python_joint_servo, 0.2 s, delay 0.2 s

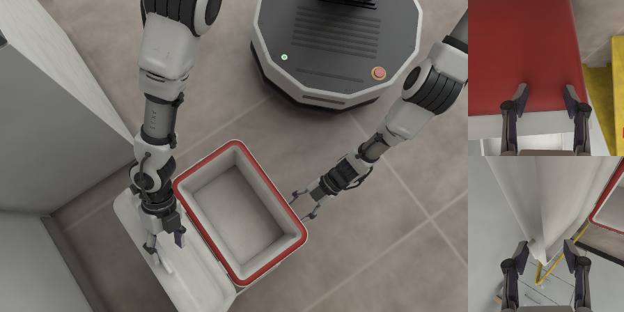R joints 106 14 64 -94 15 30, 809 -346 538, 68 15 -72, -63 61 -48, 55. L joints 60 -15 36 -36 28 3, 651 -35 228, 62 -52 -59, 69 72 9, 56. Torso joints 324. Camera 740 -207 1380, -19 -4 -98, -19 98 0
right.servo_j([1.855, 0.240, 1.114, -1.646, 0.253, 0.517])
right.gripper.move(0.055)
left.servo_j([1.048, -0.268, 0.628, -0.621, 0.497, 0.057])
left.gripper.move(0.056)
torso.move(0.324)

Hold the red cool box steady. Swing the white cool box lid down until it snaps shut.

right.servo_j([1.972, 0.204, 1.383, -1.065, 0.281, -0.052])
right.gripper.move(0.056)
left.servo_j([1.032, -0.270, 0.590, -0.635, 0.479, 0.074])
